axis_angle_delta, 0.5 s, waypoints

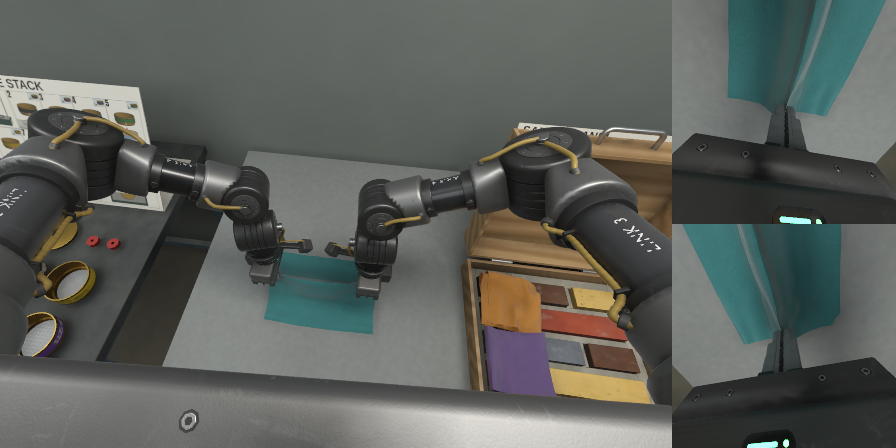R 402 -47 67, 0 0 -100, 100 -7 0, 2. L 417 171 67, 0 -1 -100, -100 6 0, 2. Base. Head 4 57. Camera 119 5 777, 54 4 -84, 7 -100 0

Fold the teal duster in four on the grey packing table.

right position: 1.0 -0.2 6.3; rotation: 0.03 -0.01 -1.00 1.5; gripper: 0.0
left position: 1.5 -0.1 6.3; rotation: 0.07 0.05 -1.00 1.8; gripper: 0.0
base: 0.0 0.0 0.0
head: 0.1 0.1
